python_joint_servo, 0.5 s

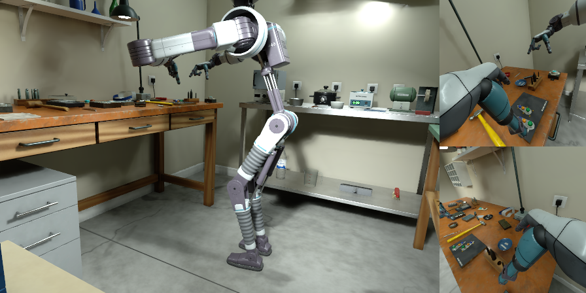R joints 130 73 -124 72 -23 58 145, 719 -542 1105, -13 60 -79, 94 33 10, 84, tips 21 -14 152, 21 127 153, 9 55 93. L joints 92 39 -77 114 64 -40 41, 649 -115 1080, -6 -47 -88, -72 63 -29, 85, tips 22 14 152, 21 -128 153, 9 -55 93. Torso joints 499. Base. Camera -545 1629 1069, 43 -88 -21, -90 -44 4
right.servo_j([2.275, 1.276, -2.165, 1.251, -0.407, 1.017, 2.526])
right.gripper.move(0.084)
right.move_thumb(0.021, -0.014, 0.152)
right.move_index(0.021, 0.127, 0.153)
right.move_middle(0.009, 0.055, 0.093)
left.servo_j([1.602, 0.678, -1.339, 1.988, 1.125, -0.697, 0.722])
left.gripper.move(0.085)
left.move_thumb(0.022, 0.014, 0.152)
left.move_index(0.021, -0.128, 0.153)
left.move_middle(0.009, -0.055, 0.093)
torso.move(0.499)
base.move(0.000, 0.000, 0.000)

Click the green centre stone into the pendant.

finish()
